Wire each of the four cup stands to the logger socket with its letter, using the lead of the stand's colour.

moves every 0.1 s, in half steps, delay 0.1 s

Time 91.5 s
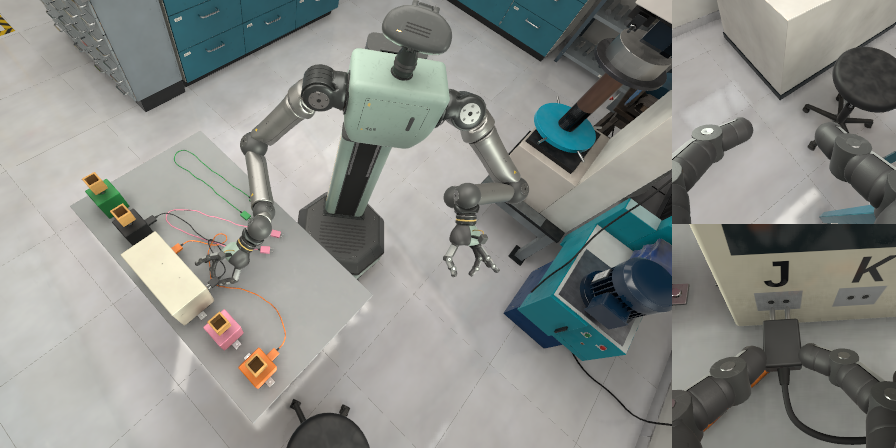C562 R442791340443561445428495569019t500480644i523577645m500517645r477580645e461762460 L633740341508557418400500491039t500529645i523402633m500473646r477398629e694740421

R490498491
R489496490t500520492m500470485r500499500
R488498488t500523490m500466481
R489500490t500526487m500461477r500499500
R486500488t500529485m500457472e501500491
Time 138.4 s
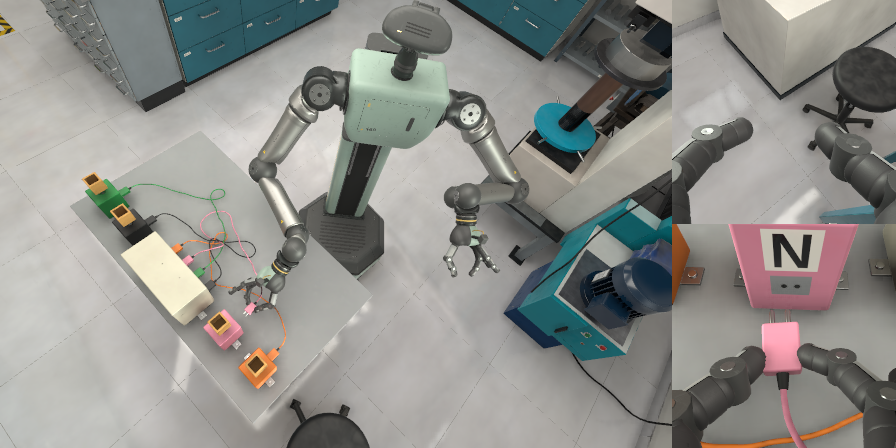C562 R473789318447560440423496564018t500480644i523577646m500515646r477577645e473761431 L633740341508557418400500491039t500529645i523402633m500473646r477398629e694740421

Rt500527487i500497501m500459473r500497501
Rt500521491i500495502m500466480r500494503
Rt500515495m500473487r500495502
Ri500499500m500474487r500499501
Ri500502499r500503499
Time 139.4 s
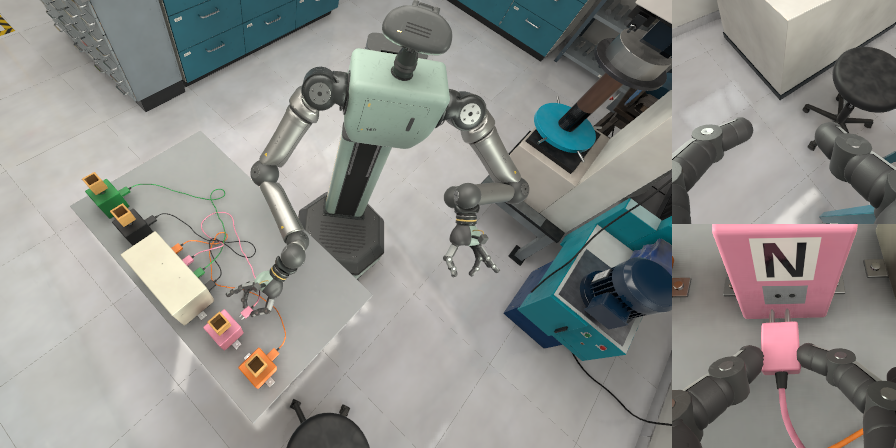C562 R472789317446561442425496566019t500479644i523577646m500515646r477577646e473761430 L633740341508557418400500491039t500529645i523402633m500473646r477398629e694740421

R493506499499504498500
R486510497
R487508495500502500500
R491500495
R491498495
R491498493
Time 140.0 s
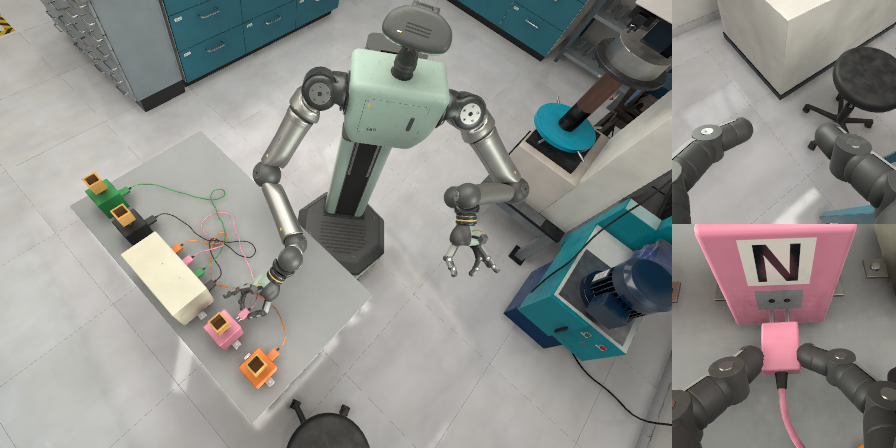C562 R469791315445561443426496567019t500479644i523577646m500515646r477577646e475762430 L633740341508557418400500491039t500529645i523402633m500473646r477398629e694740421

R492498492
R492498491
R487498490t500521491i500501499m500469483r500501499
R484498487t500524489m500465479
R483500486t500527487i500500499m500460475
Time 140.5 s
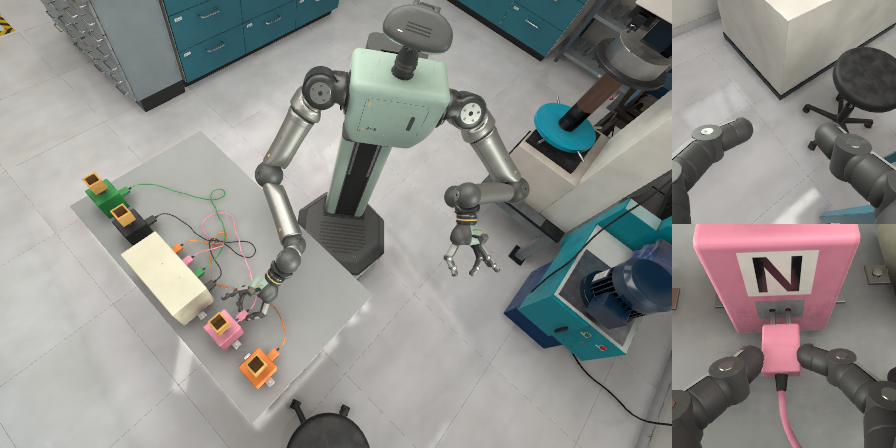C562 R468791314445561443426496567019t500479644i523577646m500515645r477577646e477763430 L634740341507557418400500491039t500529645i523402633m500473646r477398629e694740421

R480500483t500530484m500457471
R477500482t500533482m500453467
R475500478t500533481m500451464
R475504478
R480500485
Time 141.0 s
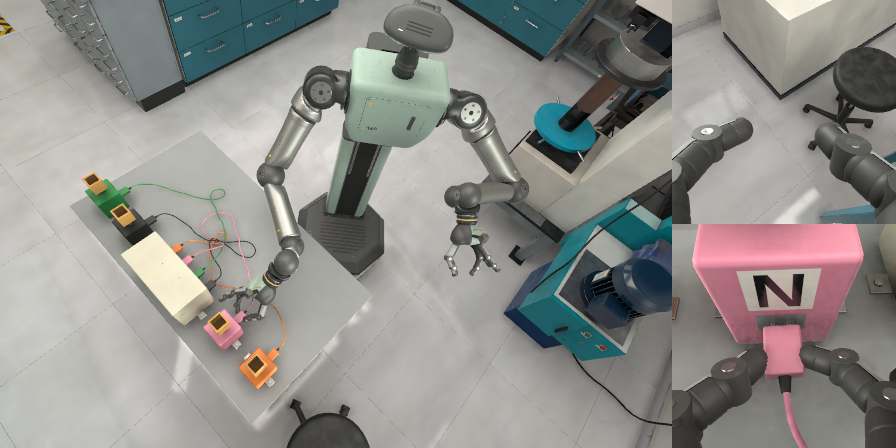C562 R466791311445561443426496567018t500482643i523577645m500517645r477578645e478763428 L633740341507557418400500491039t500529645i523402633m500473646r477398629e694740421

R480500489
R483500490
R491500499
R502500510
R503500512
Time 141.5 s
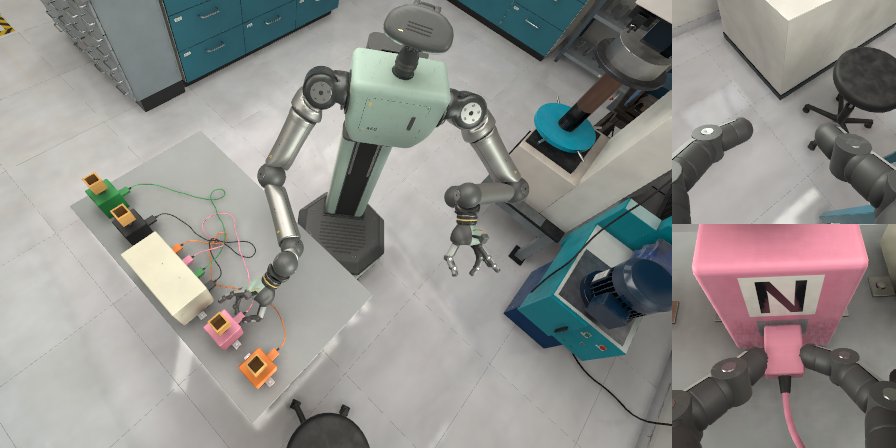C562 R466791311445561443426496568018t500482643i523577645m500517645r477578645e478763428 L634740341507557418400500491039t500529645i523402633m500473646r477398629e694740421

hold
R501500508
hold
Rt500526487m500460475
R502500504t500509497m500484494
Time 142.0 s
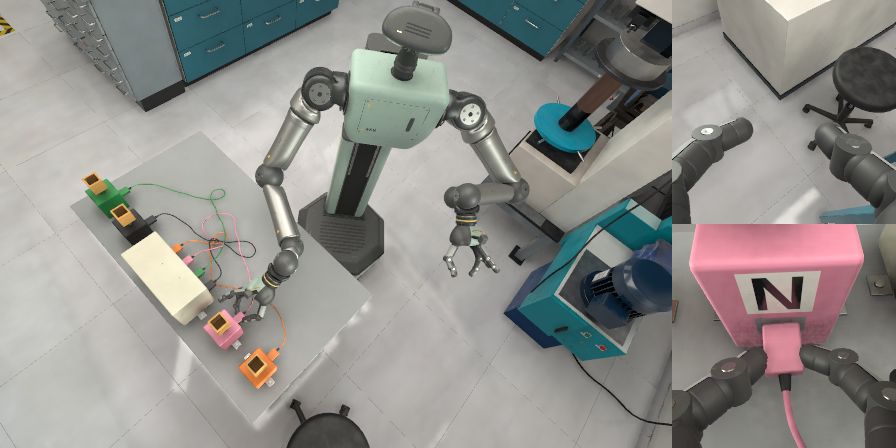C562 R466791312445561443426496568018t500481643i523577645m500516645r477578645e477763429 L633740341507557418400500491039t500529645i523402633m500473646r477398629e694739421

R498498501499502498500t500499500m500499500
Rm500501500
R502498504500500500500
R505498507t500500499
R510494513t500497500i500503499m500502500r500503499
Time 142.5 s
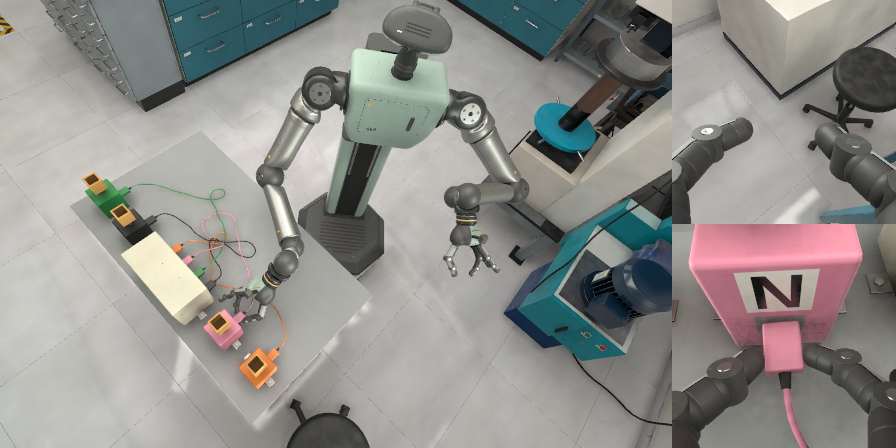C562 R466791312445561443427497568023t500479643i523577645m500519646r477578645e478763429 L633740341507557418400500491039t500529645i523402633m500473646r477398629e694740421

R519480524498500501500t500496500m500503499
R529466533t500498500m500502499
R536454539497500503500t500495501i500508496m500506500r500507496e450458485
R540446544497500503500t500491501i500513492m500509501r500513492e434430467
R538442543497500503500t500487502i500514492m500512501r500515491e427404457
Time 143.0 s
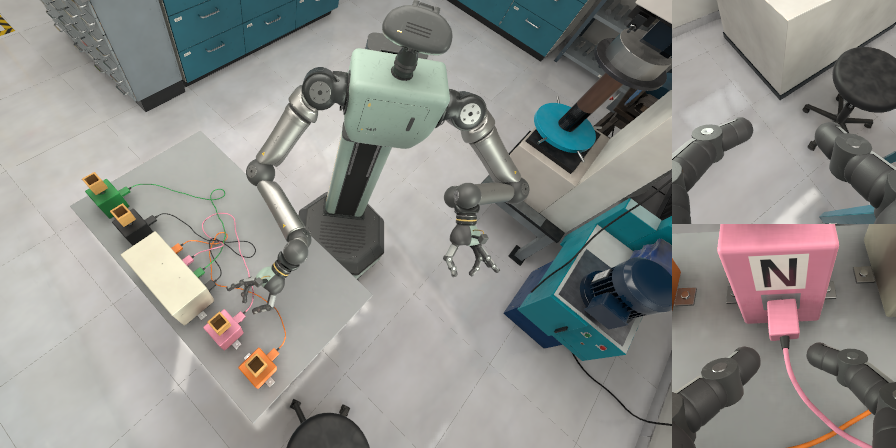C562 R474783320444559442426497568031t500475643i523583642m500523646r477583642e470757428 L633740341507557418400500491039t500529645i523402633m500473646r477398629e694740421

R538440543497500503500t500486501i500512492m500513501r500515490e430392458
R537438545497502503500t500486501i500509493m500513500r500510492e443394464
R538434547497502503500t500489500i500508494m500510500r500506495e461406469
R536434543t500493500e476424475
R531444537498500501500t500497500i500504497r500504496e488448483
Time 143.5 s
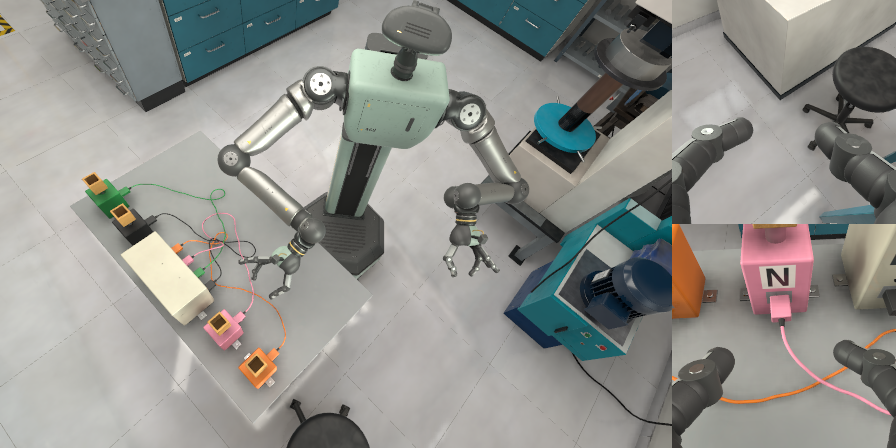C562 R484767331442555440426497568066t500457645i523601631m500541647r477600632e452729418 L633740341508557418400500491039t500529645i523402633m500473646r477398629e694740421

R521464524m500502500r500502498
R509484511
Rr500503497
hold
hold
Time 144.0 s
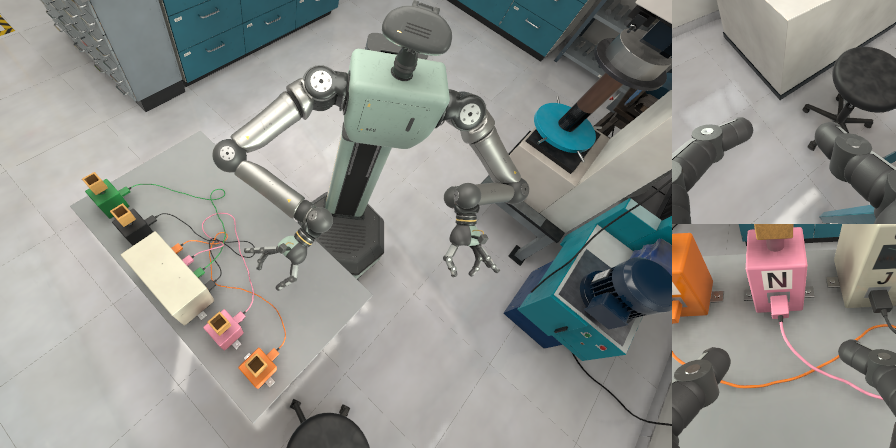C562 R488761335442555439426497568070t500456645i523603629m500543647r477600631e450721416 L633740341508557418400500491039t500529645i523402633m500473646r477398629e694740421

hold
hold
R501498502
hold
hold
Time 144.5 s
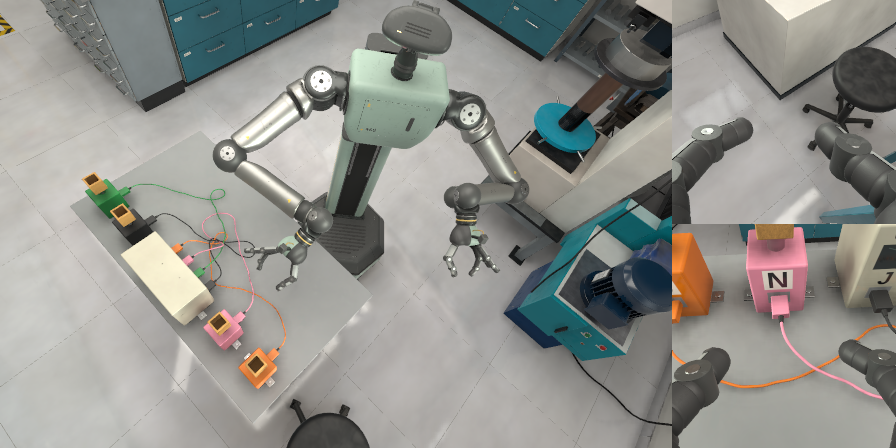C562 R488761335442555439426497568070t500456645i523603629m500543647r477600631e450721416 L633740341508557418400500491039t500529645i523402633m500473646r477398629e694740421

hold
hold
hold
hold
hold
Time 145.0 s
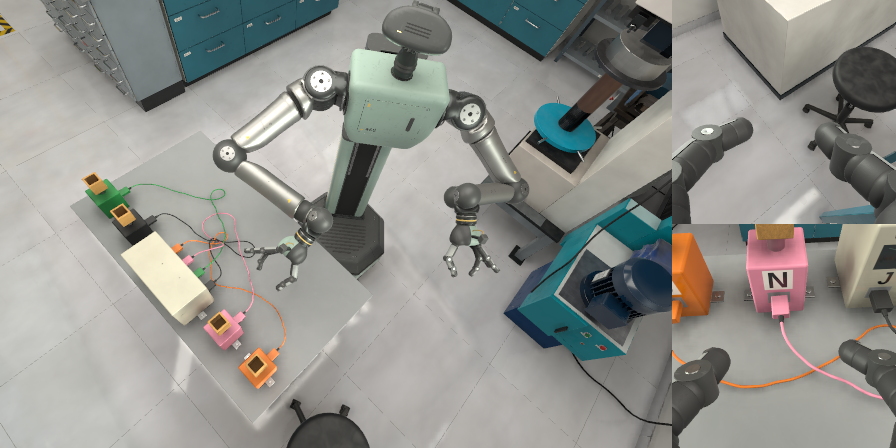C562 R488761335442555439426497568070t500456645i523603629m500543647r477600631e450721416 L633740341508557418400500491039t500529645i523402633m500473646r477398629e694740421

done
